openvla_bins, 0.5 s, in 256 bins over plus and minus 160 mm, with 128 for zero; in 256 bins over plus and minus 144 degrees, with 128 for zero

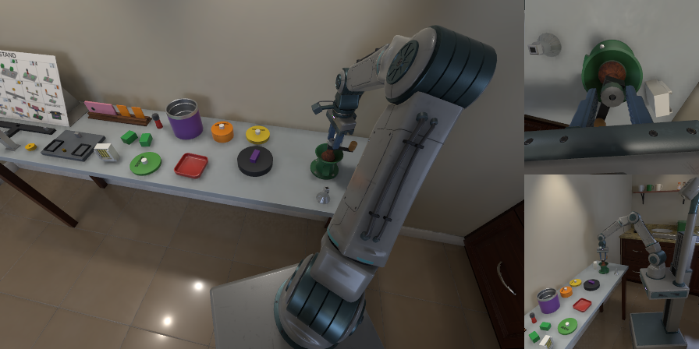R 251 -118 818, 1 63 78, -20 -76 61, 37. Base. Head -15 51. Camera 1514, 0 -63 -78

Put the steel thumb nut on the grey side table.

128 128 127 129 150 154 86 128 128 128 128 128
